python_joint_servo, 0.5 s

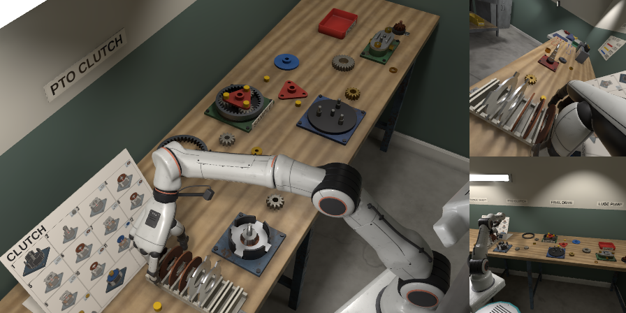R joints -33 40 62 8 94 -110, 528 459 66, -11 -9 -99, -34 94 -5, 68, tips 22 5 177, 21 126 178, 9 63 95, -14 57 86, -30 57 77. Torso joints 399. Base. Camera -159 778 1275, 53 -42 -73, -62 -78 0
arm.servo_j([-0.575, 0.691, 1.090, 0.131, 1.638, -1.916])
arm.gripper.move(0.068)
arm.move_thumb(0.022, 0.005, 0.177)
arm.move_index(0.021, 0.126, 0.178)
arm.move_middle(0.009, 0.063, 0.095)
arm.move_ring(-0.014, 0.057, 0.086)
arm.move_little(-0.030, 0.057, 0.077)
torso.move(0.399)
base.move(0.000, 0.000, 0.000)

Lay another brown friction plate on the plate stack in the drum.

arm.servo_j([-0.569, 0.680, 1.010, 0.078, 1.740, -1.911])
arm.gripper.move(0.053)
arm.move_thumb(0.022, 0.010, 0.178)
arm.move_index(0.022, 0.120, 0.179)
arm.move_middle(0.009, 0.063, 0.094)
arm.move_ring(-0.015, 0.059, 0.084)
arm.move_little(-0.030, 0.058, 0.076)
